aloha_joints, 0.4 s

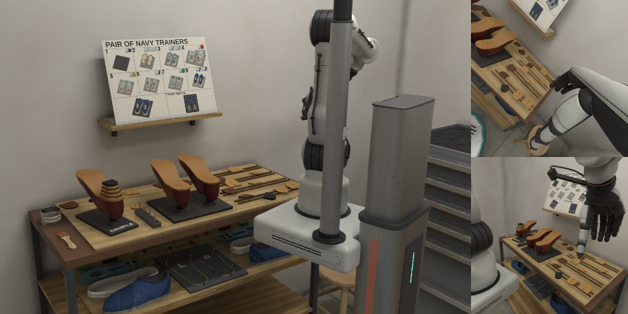R joints 75 -9 117 16 80 -112, 291 -351 308, 0 0 -100, 100 0 0, 136, tips 21 -16 175, 30 148 177, 6 149 178, -18 150 173, -40 147 146. Torso joints 530. Base. Camera -701 1255 717, 64 -72 -29, -75 -67 0
[1.315, -0.162, 2.036, 0.284, 1.392, -1.952, 1.00, 0.021, -0.016, 0.175, 0.030, 0.148, 0.177, 0.006, 0.149, 0.178, -0.018, 0.150, 0.173, -0.040, 0.147, 0.146, 0.530, 0.000, 0.000, 0.000]

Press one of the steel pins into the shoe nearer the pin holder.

[1.317, -0.162, 2.037, 0.286, 1.393, -1.954, 1.00, 0.021, -0.015, 0.175, 0.030, 0.148, 0.177, 0.006, 0.149, 0.178, -0.018, 0.150, 0.173, -0.040, 0.147, 0.146, 0.530, 0.018, 0.003, 0.000]
